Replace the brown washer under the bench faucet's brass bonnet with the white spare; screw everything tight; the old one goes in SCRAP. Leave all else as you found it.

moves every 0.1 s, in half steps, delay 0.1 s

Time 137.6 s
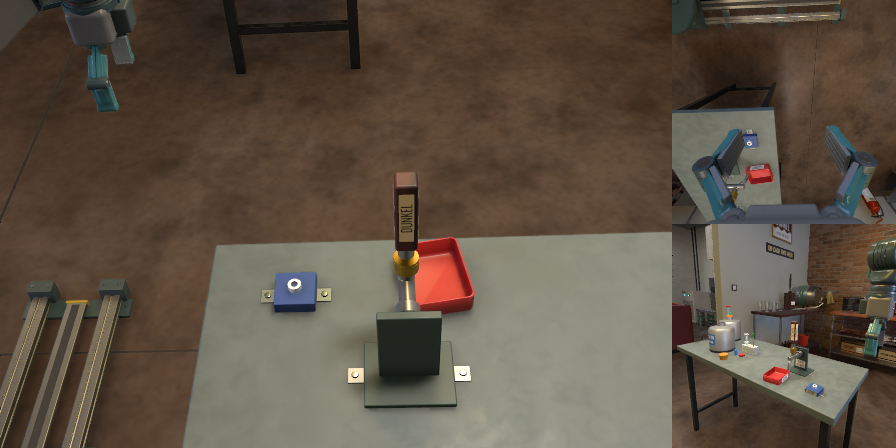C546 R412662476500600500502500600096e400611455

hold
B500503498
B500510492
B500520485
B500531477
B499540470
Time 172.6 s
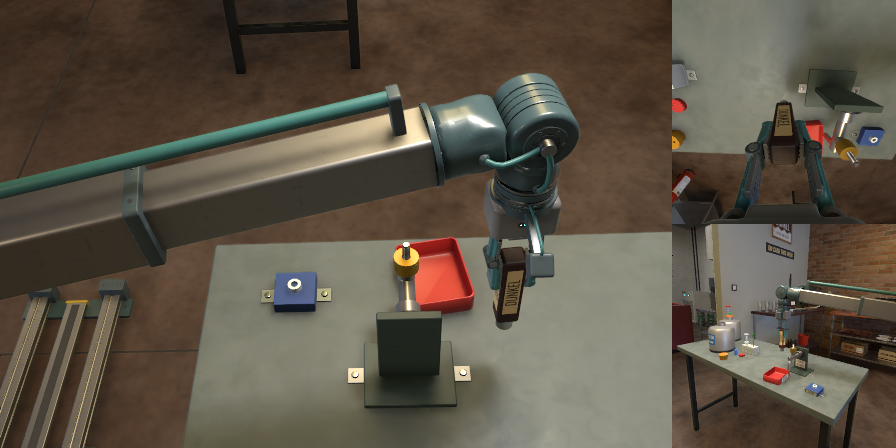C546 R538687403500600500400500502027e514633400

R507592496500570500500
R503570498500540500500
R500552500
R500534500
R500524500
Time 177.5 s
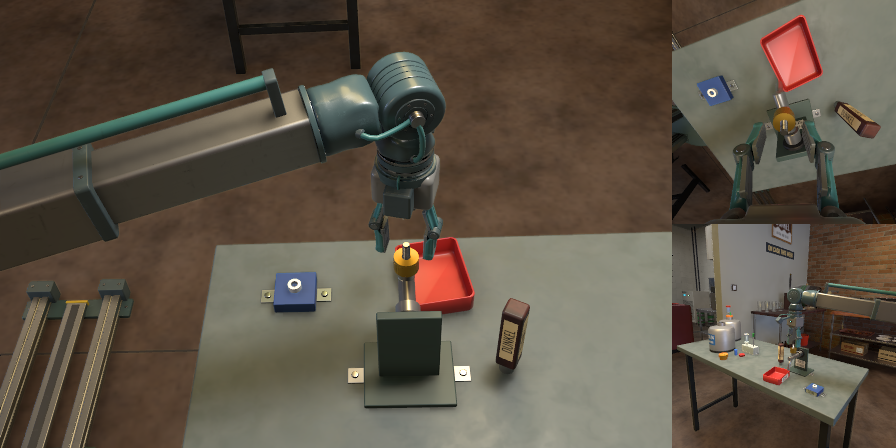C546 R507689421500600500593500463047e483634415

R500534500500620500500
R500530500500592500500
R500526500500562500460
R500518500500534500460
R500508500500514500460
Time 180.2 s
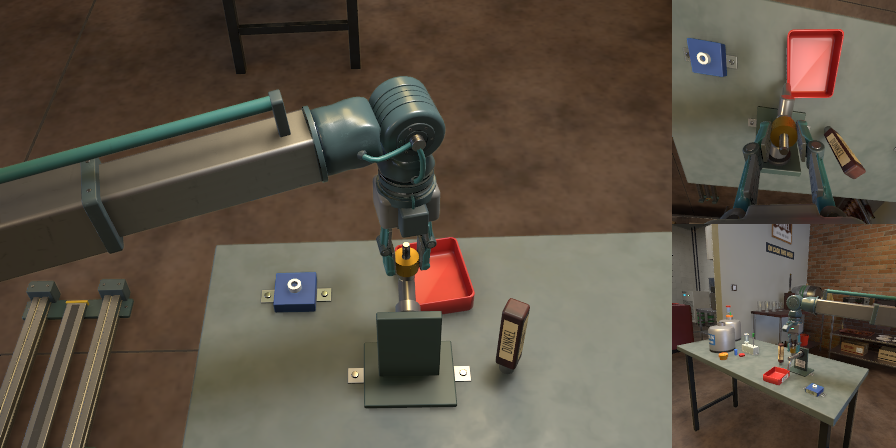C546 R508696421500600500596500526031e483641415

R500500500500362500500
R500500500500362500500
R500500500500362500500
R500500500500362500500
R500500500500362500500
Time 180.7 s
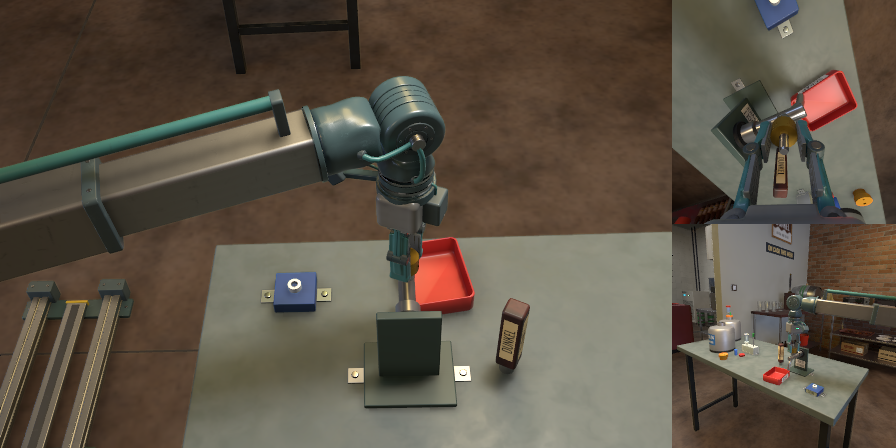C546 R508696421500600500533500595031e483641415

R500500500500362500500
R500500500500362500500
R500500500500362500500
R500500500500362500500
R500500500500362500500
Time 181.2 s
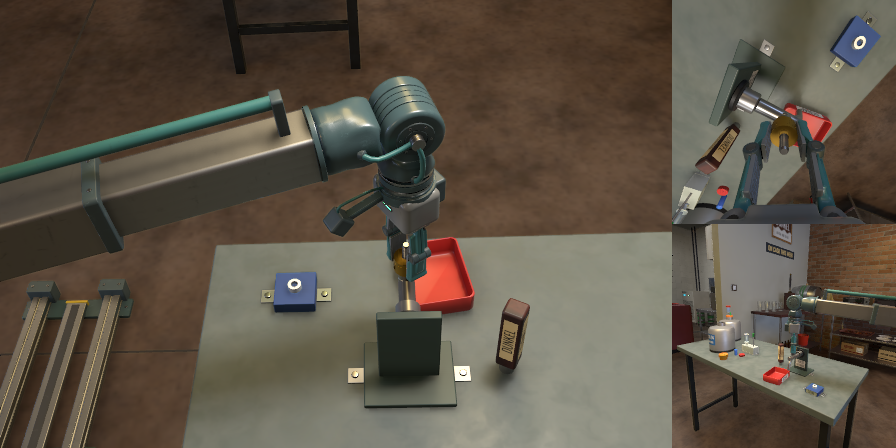C546 R508696421500600500440500580031e483641415

R500500500500362500500
R500500500500362500500
R500500500500362500500
R500500500500362500500
R500500500500362500500
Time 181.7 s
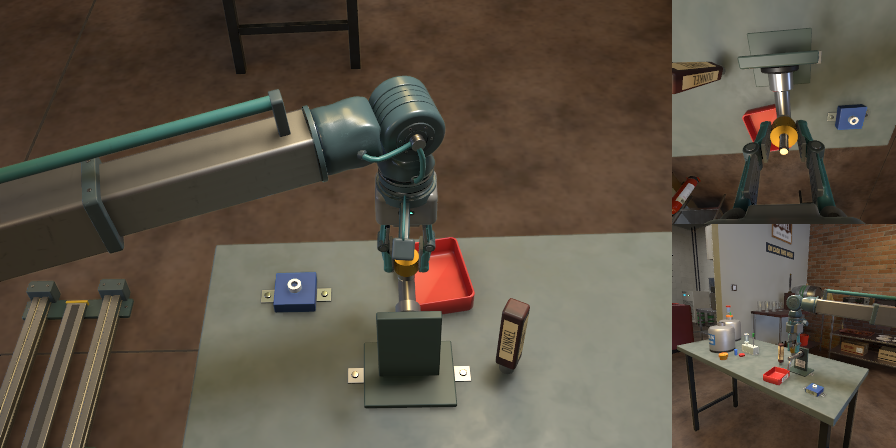C546 R508696421500600500400500496031e483641415

R500500500500362500500
R500500500500362500500
R500500500500362500500
R500500500500366500500
R500500500500388500500
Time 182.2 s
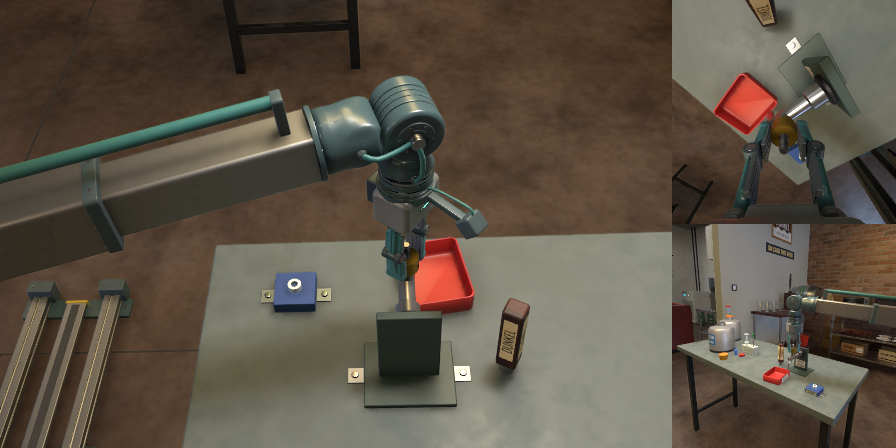C546 R507696421500600500447500415031e483641415

R500500500500418500500
R500500500500452500500
hold
hold
hold
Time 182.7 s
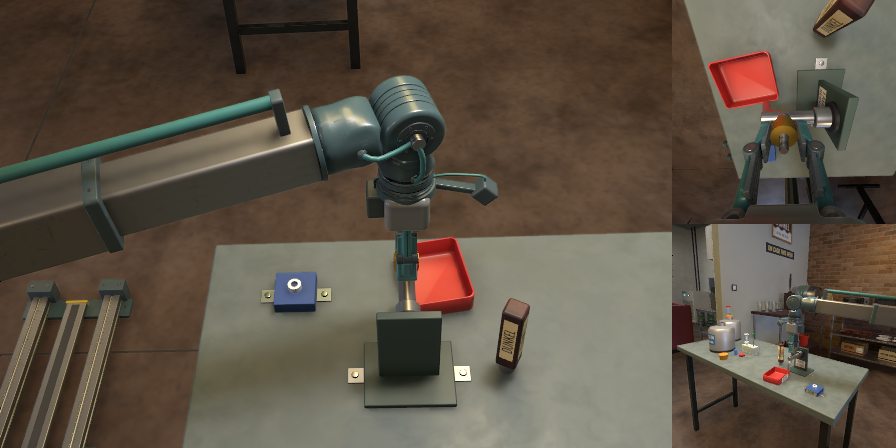C546 R507696421500600500500500400031e483641415

hold
hold
R500500500500500500512
hold
hold
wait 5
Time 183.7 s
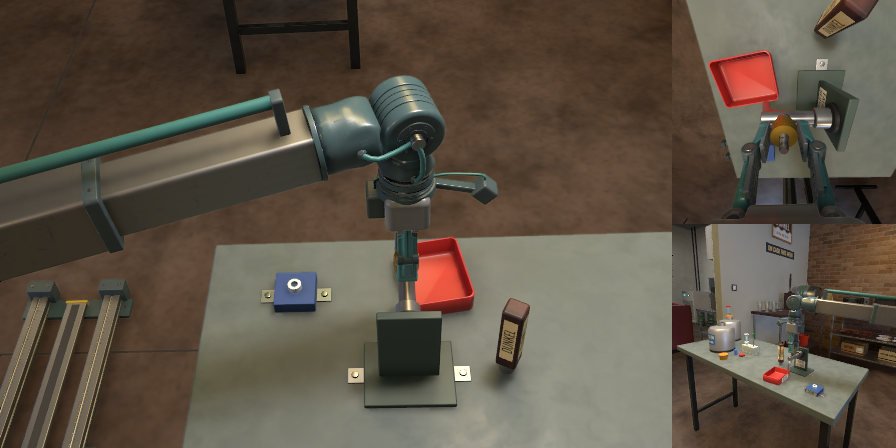C546 R507696421500600500501500400038e483641415

R500500500500524500500
R500500500500566500500
R500500500500608500500
R500500500500630500500
R500500500500640500500
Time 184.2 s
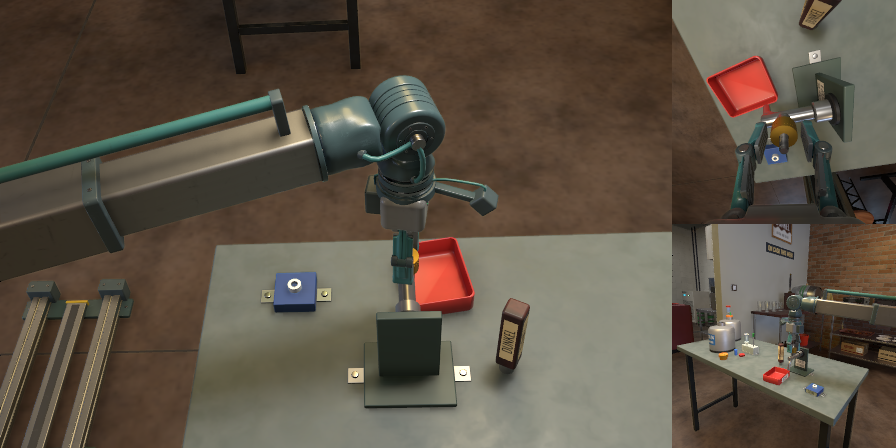C546 R507696421500600500472500404043e483641415

R500500500500644500500
R500500500500644500500
R500500500500644500500
R500500500500644500500
R500500500500644500500
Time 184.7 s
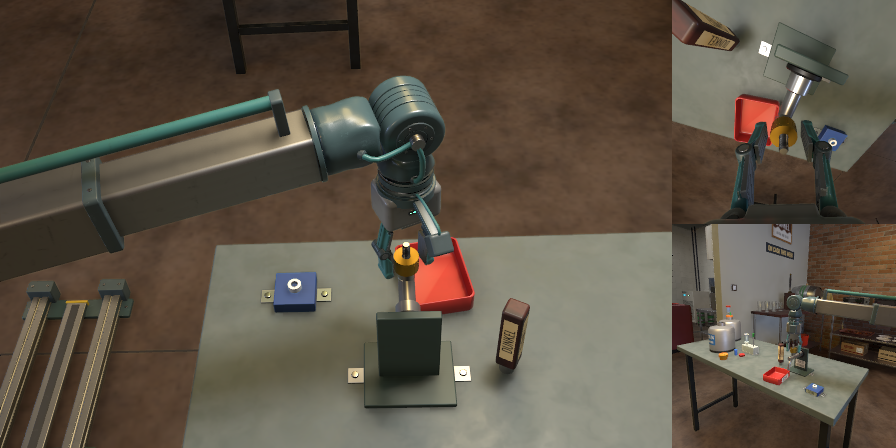C546 R507696421500600500404500472043e483641415

R500500500500644500500
R500500500500644500500
R500500500500644500500
R500500500500646500500
R500500500500646500500
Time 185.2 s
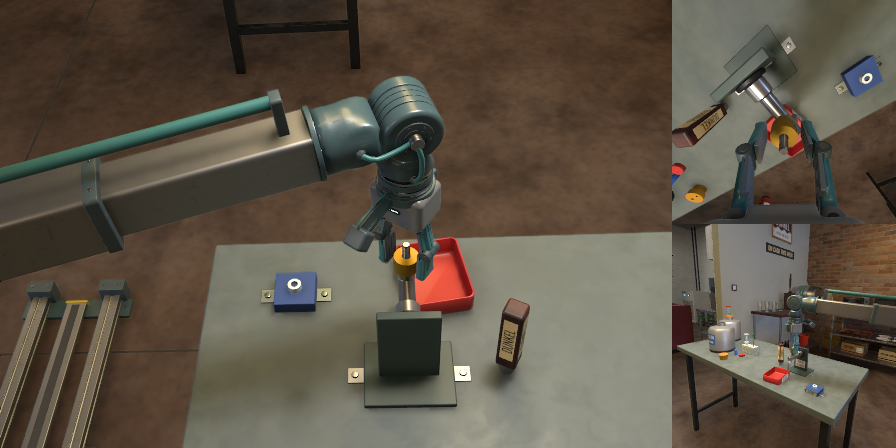C546 R507696421500600500425500567043e483641415

R500500500500644500500
R500500500500644500500
R500500500500644500500
R500500500500644500500
R500500500500644500500
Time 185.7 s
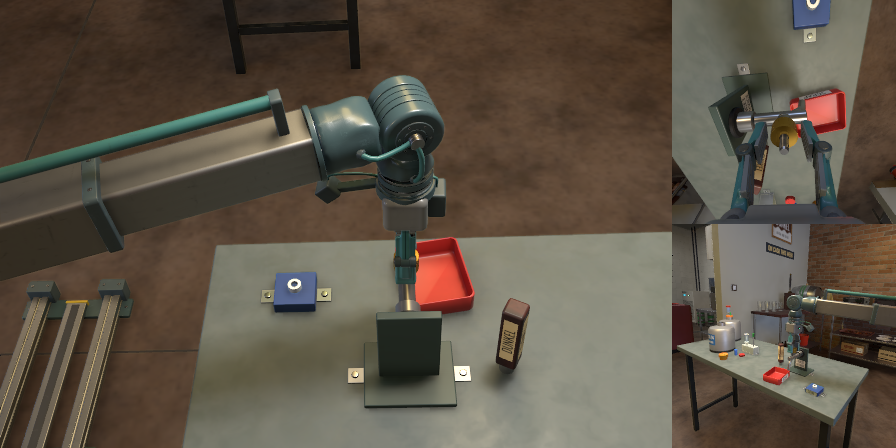C546 R507696421500600500518500598043e483641415

R500500500500644500500
R500500500500646500500
R500500500500646500500
R500500500502644499500
R500500500502644499500
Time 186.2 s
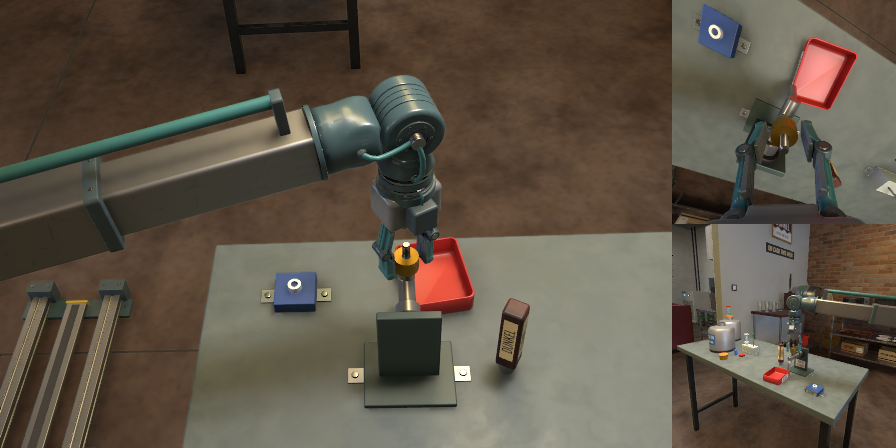C546 R507696421500600500593500536043e483641415

R500500500500644500500
R500500500500644500500
R500500500500644500500
R500500500500628500500
R500500500500598500500
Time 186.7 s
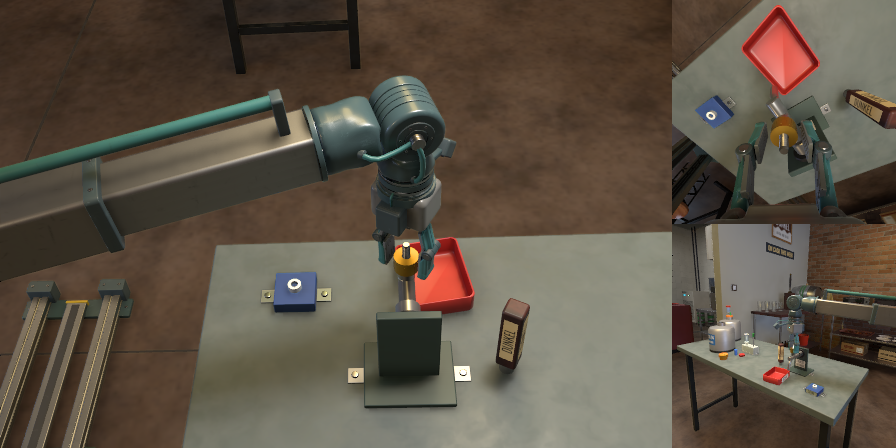C546 R507696421500600500580500440043e483641415

R500500500500562500500
R500500500500532500500
hold
hold
R500500500500500500460
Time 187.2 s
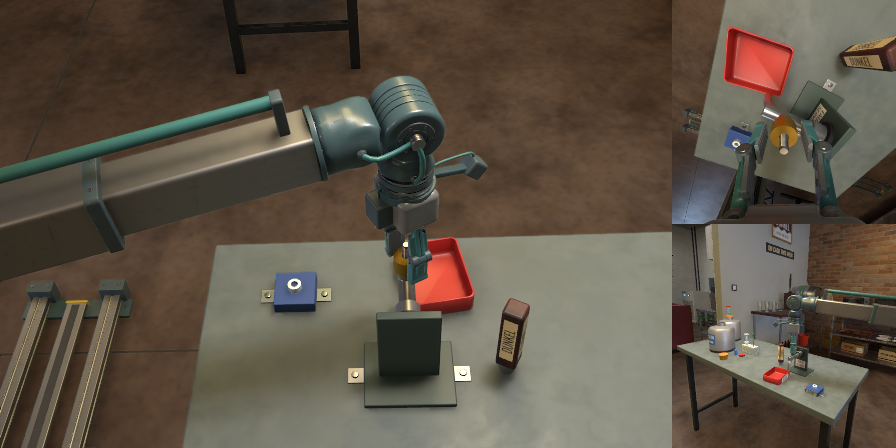C546 R507696421500600500545500411043e483641415

R500500500500500500460
R500500500500500500460
R500500500500500500462
hold
hold
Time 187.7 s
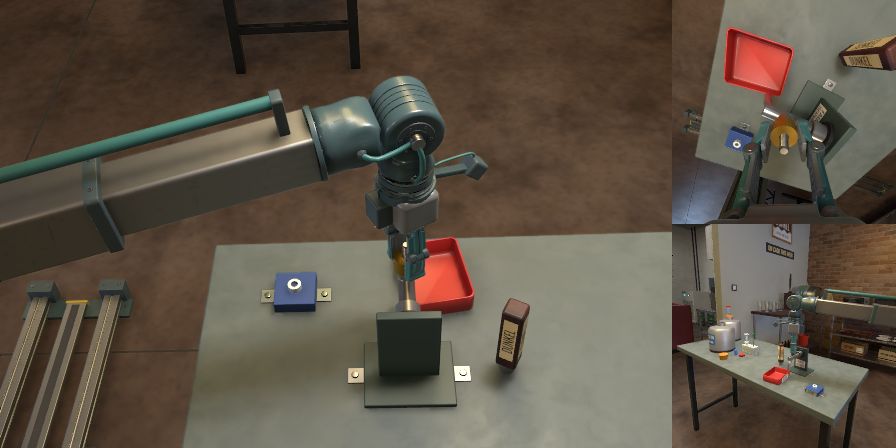C546 R507696421500600500545500410031e483641415

R500500500500490500500
R500500500500472500500
R500500500500440500500
R500500500500408500500
R500500500500382500500
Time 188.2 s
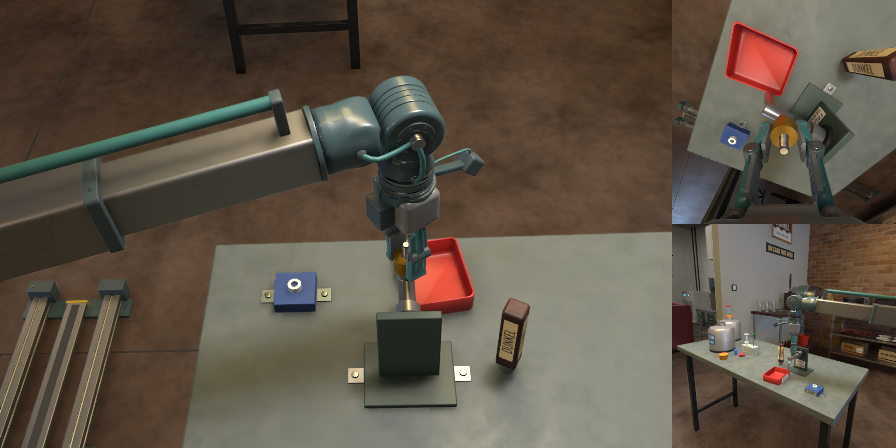C546 R507696421500600500557500418031e483641415

R500500500500368500500
R500500500500362500500
R500500500500362500500
R500500500500360500500
R500500500500360500500
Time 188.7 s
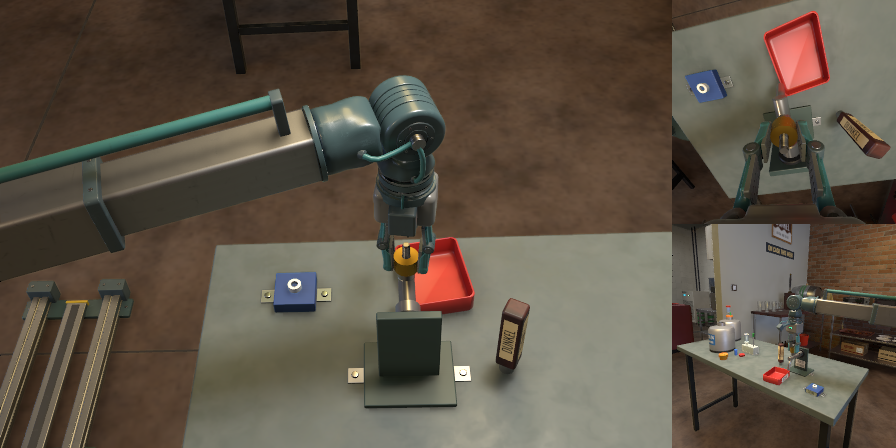C546 R508696421500600500600500492031e483641415

R500500500500360500500
R500500500500360500500
R500500500500360500500
R500500500500360500500
R500500500500360500500
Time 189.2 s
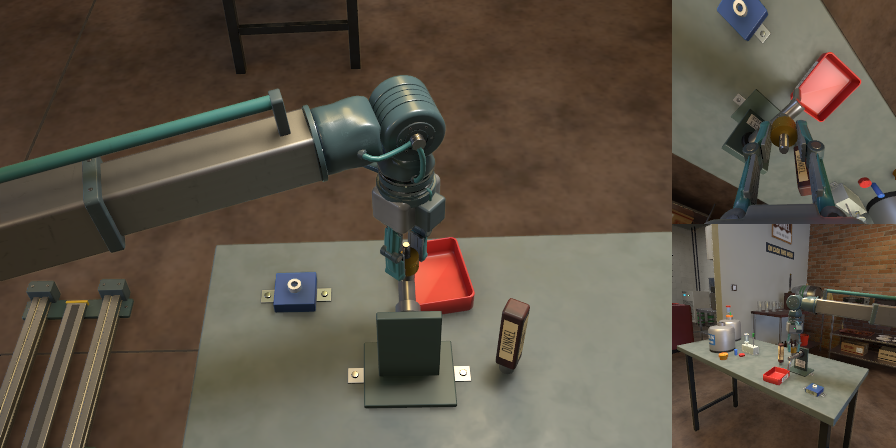C546 R508696421500600500562500579031e483641415

R498500501500360500500
R500500500500362500500
R500500500500362500500
R500500500500360500500
R500500500500360500500
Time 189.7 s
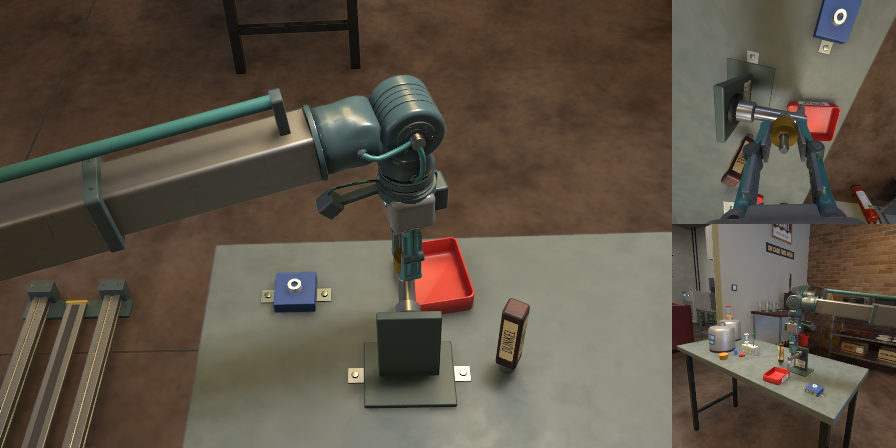C546 R508696421500600500469500595031e483641415

R500500500500360500500
R500500500500360500500
R500500500500360500500
R500500500500360500500
R500500500500360500500
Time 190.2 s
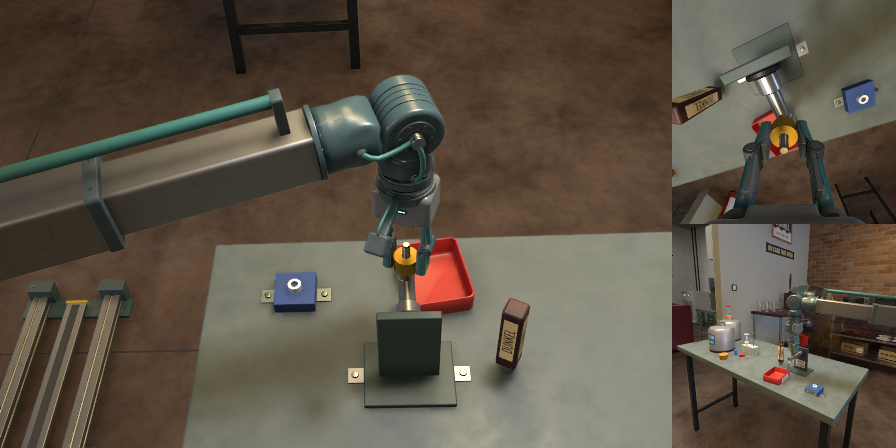C546 R508696421500600500404500526031e483641415

R500500500500360500500
R500500500500360500500
R500500500500360500500
R500500500500360500500
R500500500500360500500
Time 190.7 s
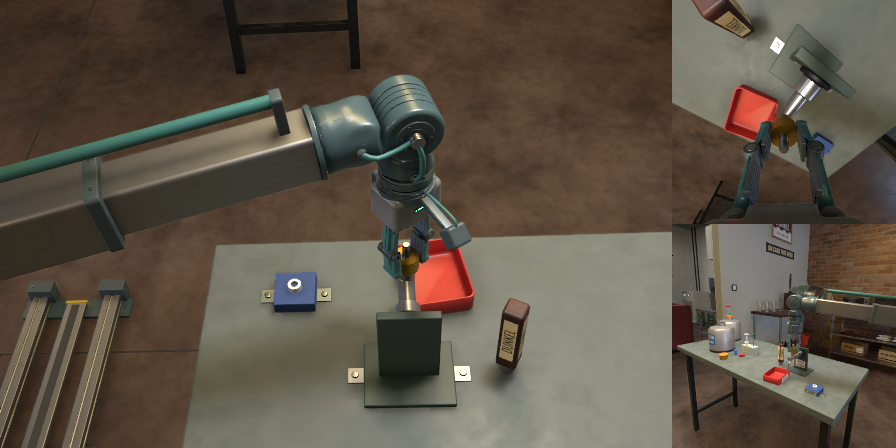C546 R507696421500600500425500434031e483641415

R500500500500376500500
R500500500500404500500
R500500500500436500500
hold
R500500500500484500512
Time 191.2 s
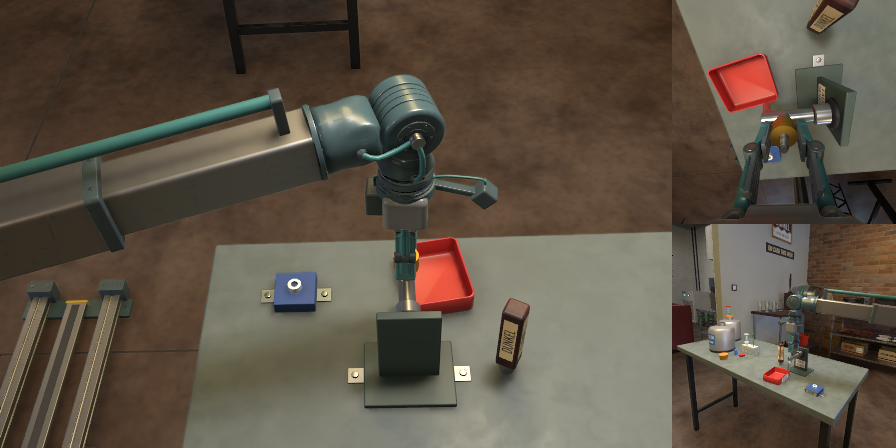C546 R507695421500600500494500400031e483641415

hold
hold
hold
hold
hold
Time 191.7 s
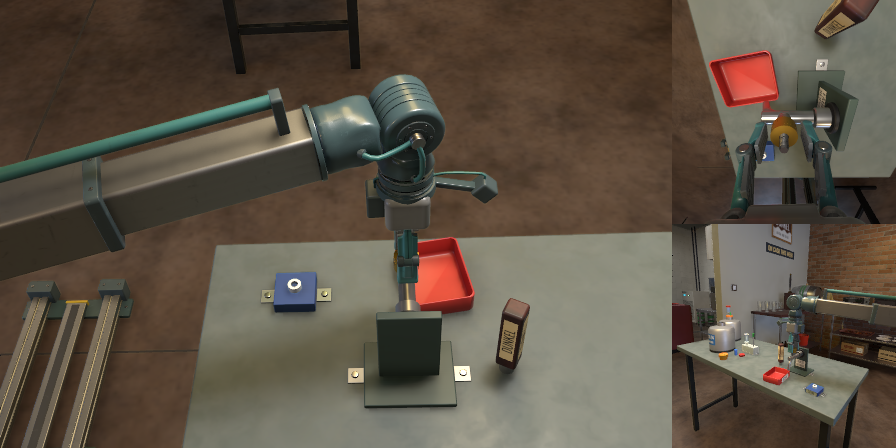C546 R507695421500600500501500400043e483641415

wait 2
R500500500500546500500
R500500500500592500500
R500500500500626500500
R500500500500638500500
R500500500500642500500
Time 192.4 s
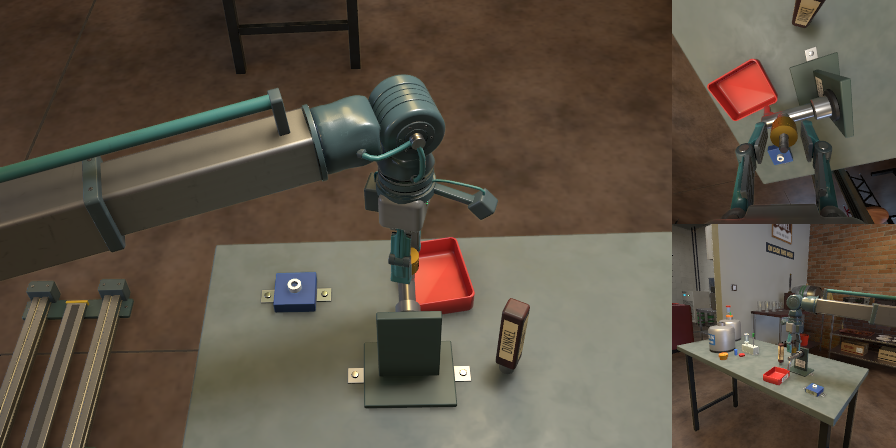C546 R507695421500600500463500407043e483641415

R500500500500644500500
R500500500500644500500
R500500500500644500500
R500500500500644500500
R500500500500644500500
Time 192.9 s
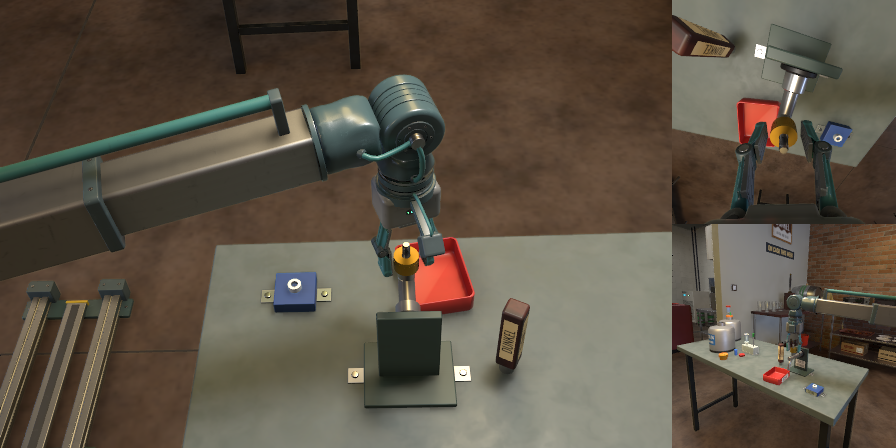C546 R507695421500600500402500482043e483641415

R500500500500644500500
R500500500500644500500
R500500500500646500500
R500500500500646500500
R500500500500644500500
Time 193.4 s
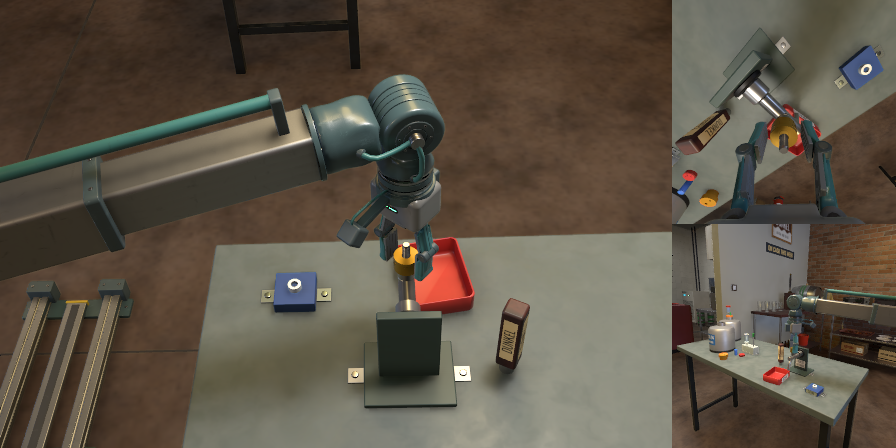C546 R507695421500600500433500574043e483641415

R500500500500644500500
R500500500500644500500
R500500500500644500500
R500500500500644500500
R500500500500644500500
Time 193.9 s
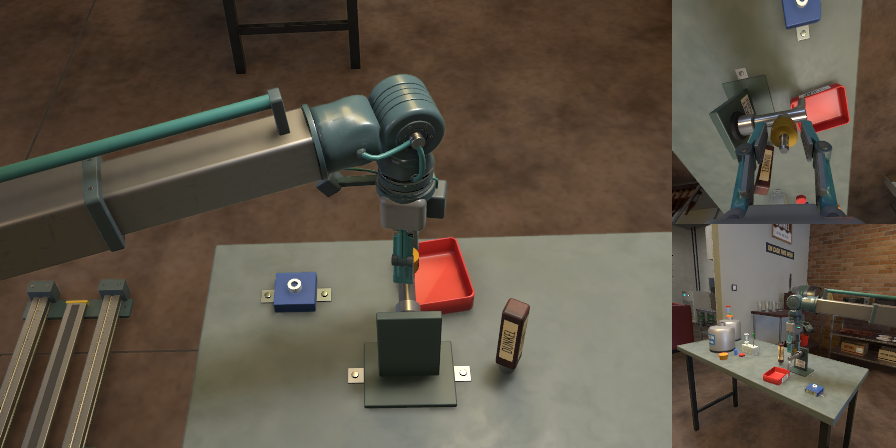C546 R507695421500600500528500596043e483641415

R500500500500646500500
R500500500500646500500
R500500500500644500500
R500500500500644500500
R500500500500644500500
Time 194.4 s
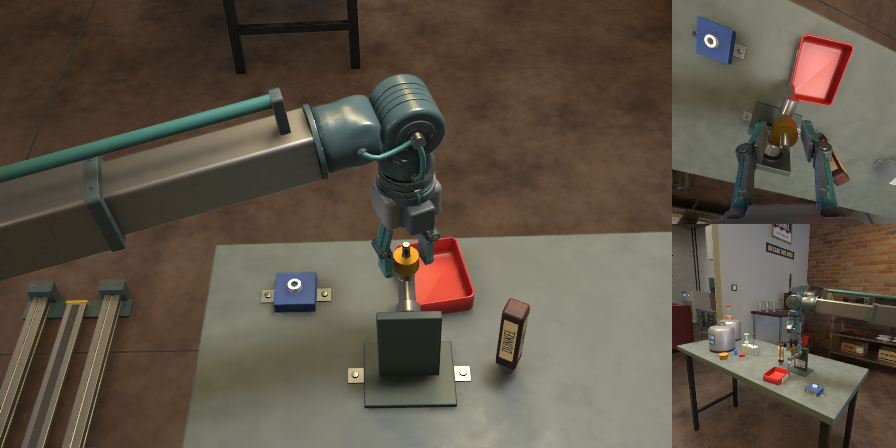C546 R507695421500600500596500526043e483641415

R500500500500644500500
R500500500500644500500
R500500500499640498500
R500500500499614498500
R500500500500580500500
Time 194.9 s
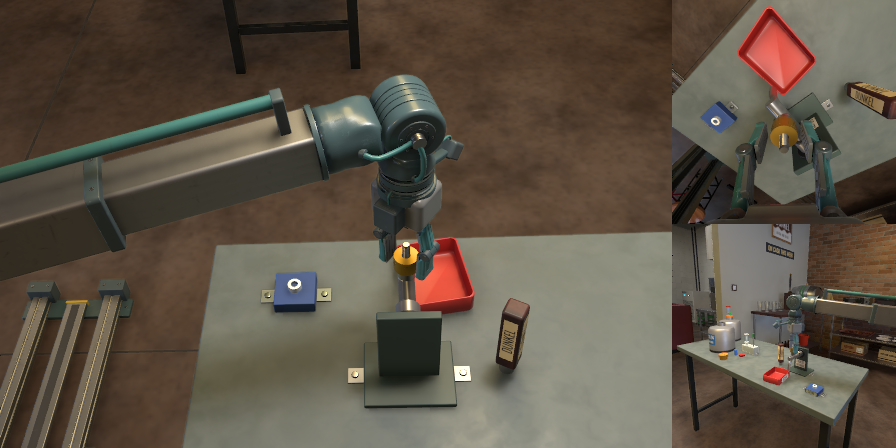C546 R507696421500600500574500432043e484641415

R500500500500546500500
hold
hold
R500500500500502500460
R500500500500500500460
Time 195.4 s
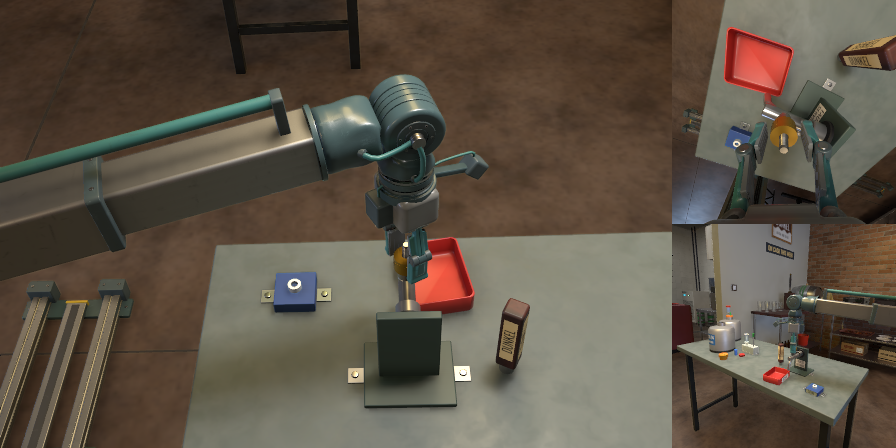C546 R507695421500600500544500410043e483641415

R500500500500500500460
hold
R500500500500500500464
hold
hold
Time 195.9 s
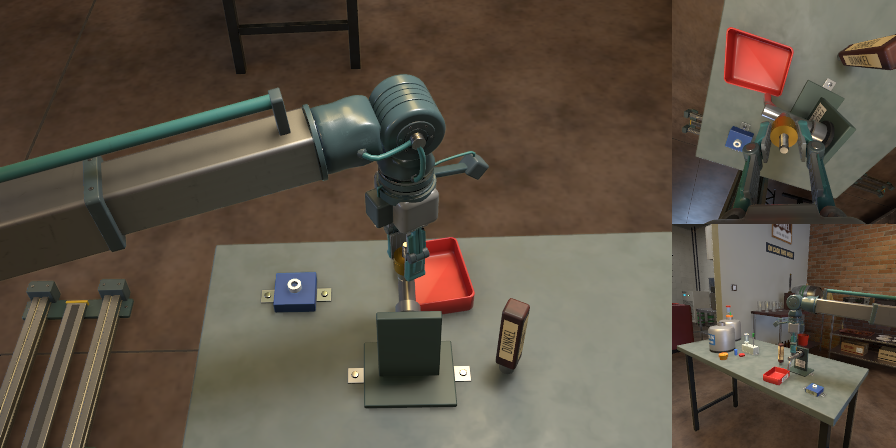C546 R507695421500600500544500410031e483641415

hold
hold
hold
R500500500500480500500
R500500500500456500500
R500500500500422500500
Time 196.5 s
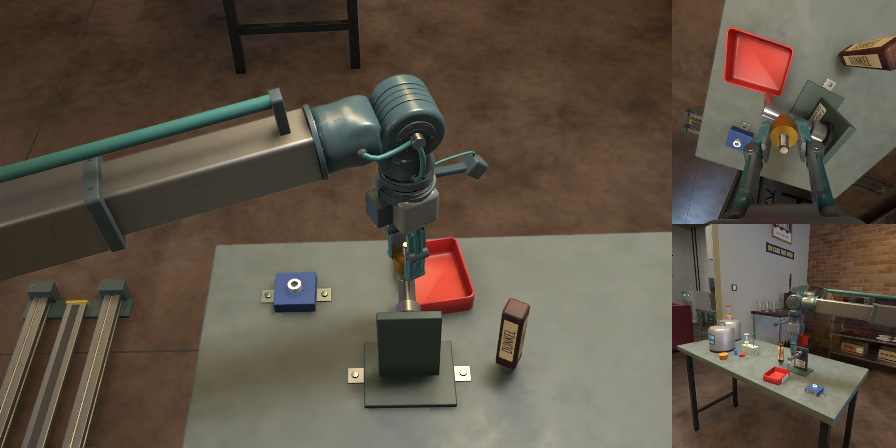C546 R507695421500600500546500411030e483641415

R500498500500394500500
R500498500500374500500
R500498500500364500500
R500498500500362500500
R500498500500360500500
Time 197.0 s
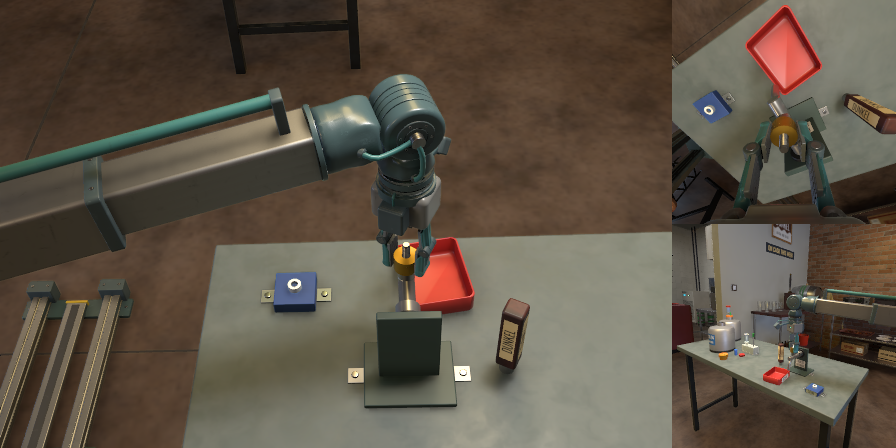C546 R507695421500600500593500463030e483641415

R500498500500360500500
R500498500500360500500
R500496500500360500500
R500496500500360500500
R500496500500360500500
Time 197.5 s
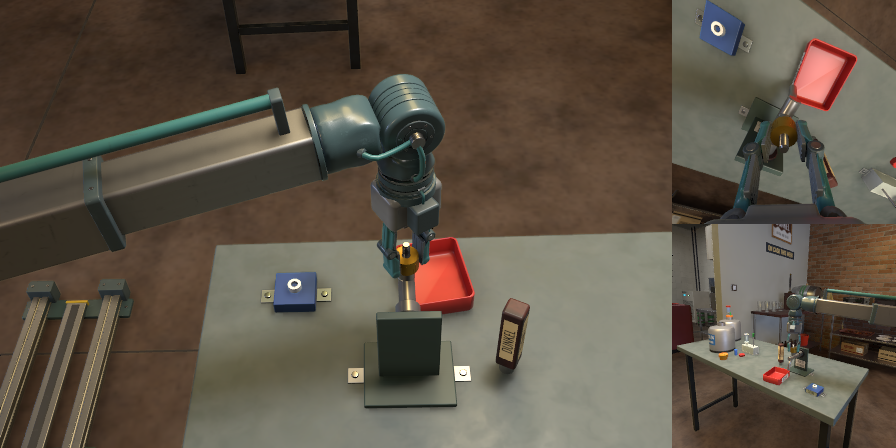C546 R508695421500600500582500557030e483641415

R500496500500360500500
R500496500500360500500
R500496500500360500500
R500496500500360500500
R500496500500360500500
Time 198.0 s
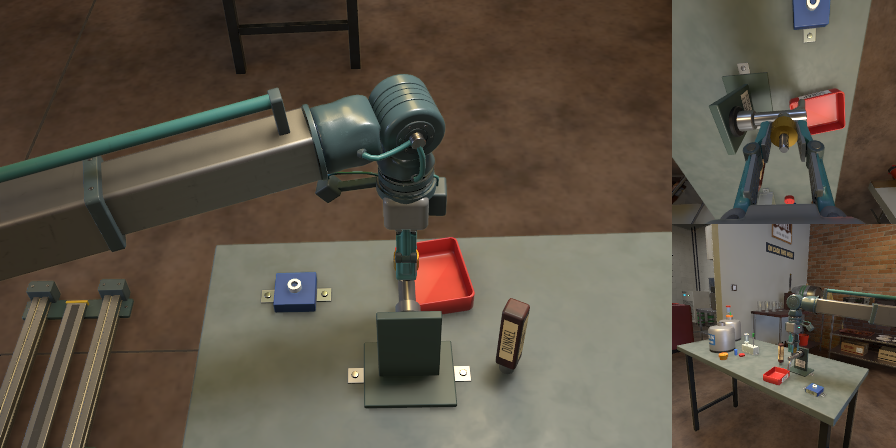C546 R508695421500600500497500600030e483640415

R500494500500362500500
R500494500500362500500
R500494500500360500500
R500494500500360500500
R500494500500360500500
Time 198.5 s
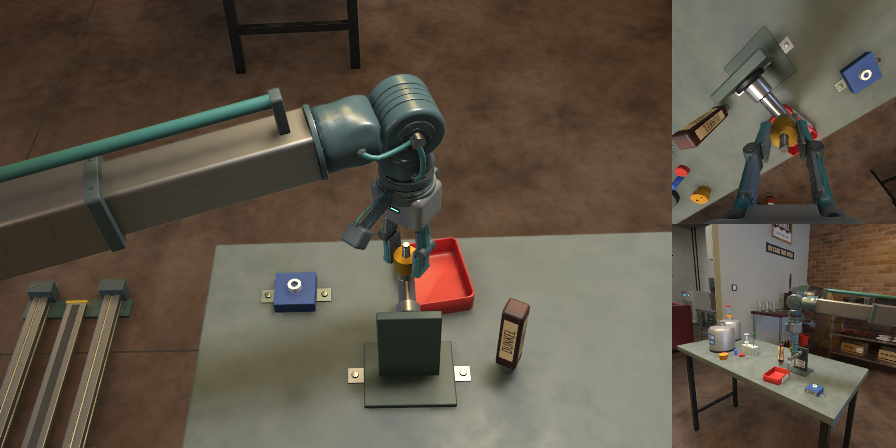C546 R508695421500600500415500553030e483640415

R500494500500360500500
R500494500500360500500
R500494500500360500500
R500494500500360500500
R500492500500360500500
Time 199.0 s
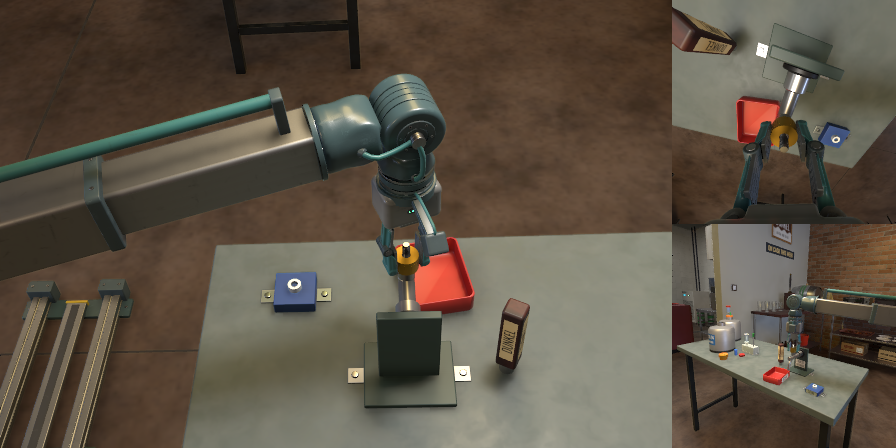C546 R507695421500600500409500459030e483640415

R500492500500360500500
R500492500500366500500
R500492500500388500500
R500494500500418500500
R500494500500452500500
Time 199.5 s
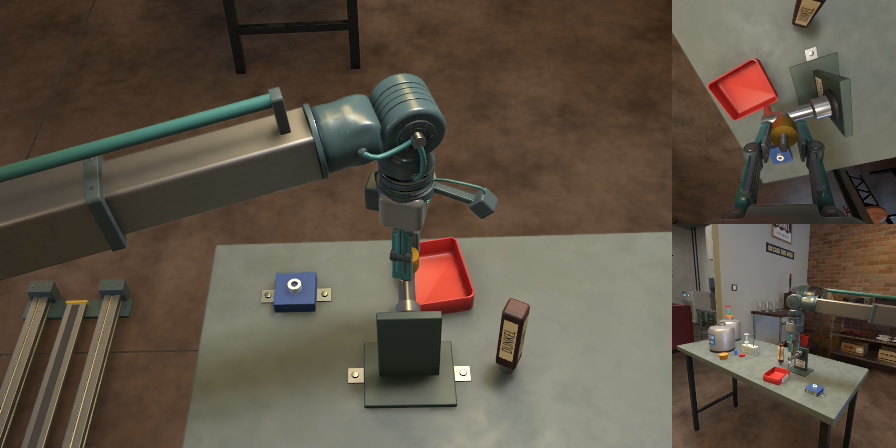C546 R507695421500600500480500402030e483640415

hold
hold
hold
hold
hold
R500494500500500500512
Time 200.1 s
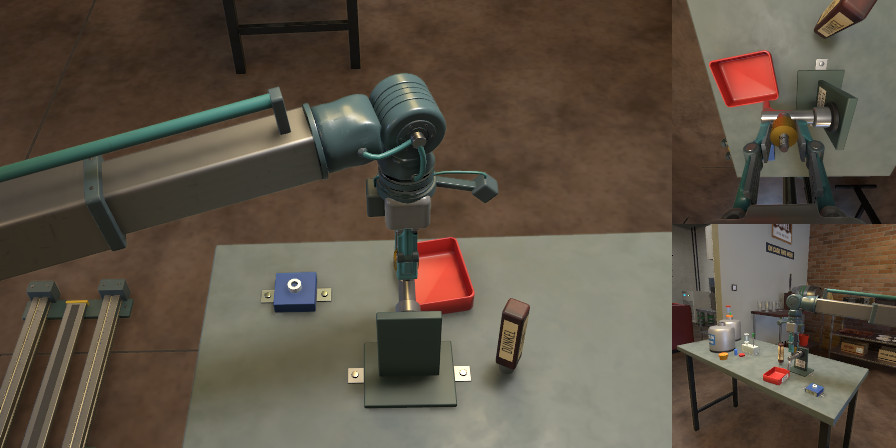C546 R507695421500600500500500400030e483640415

hold
hold
hold
hold
R500502500
R500502500500522500500
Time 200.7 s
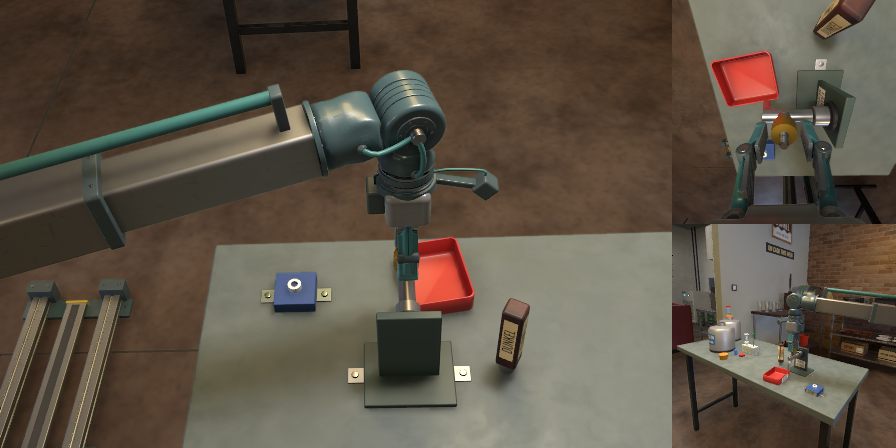C546 R508694421500600500501500400042e483640415

R500502500500564500500
R500502500500602500500
R500502500500626500500
R500502500500634500500
R500502500500636500500
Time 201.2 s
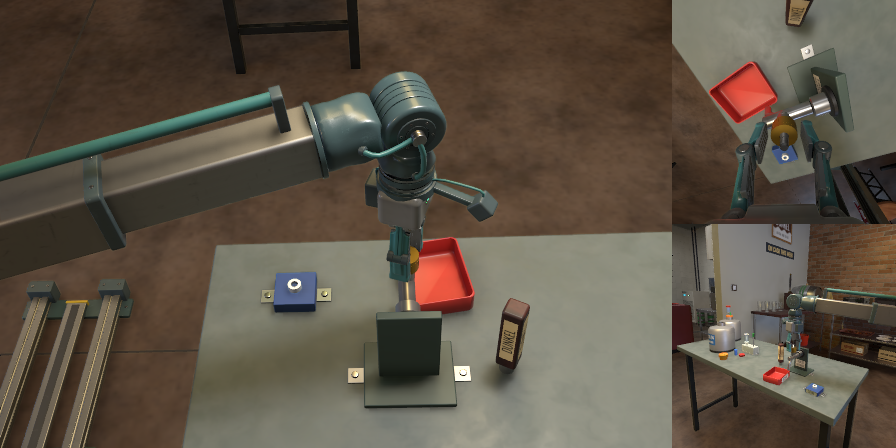C546 R508695421500600500456500410042e484640415

R500502500500638500500
R500502500500638500500
R500502500500638500500
R500502500500638500500
R500500500500638500500
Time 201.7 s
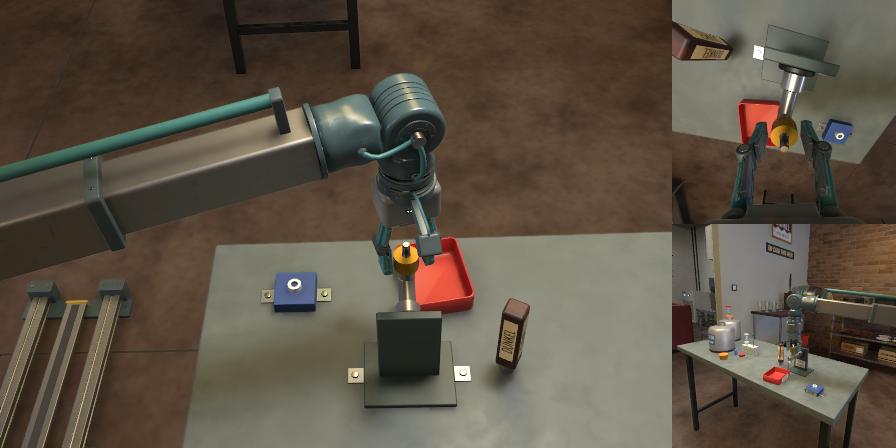C546 R508695421500600500401500485042e483640415

R500500500500638500500
R500500500500638500500
R500500500500638500500
R498500501500638500500
R498500501500638500500
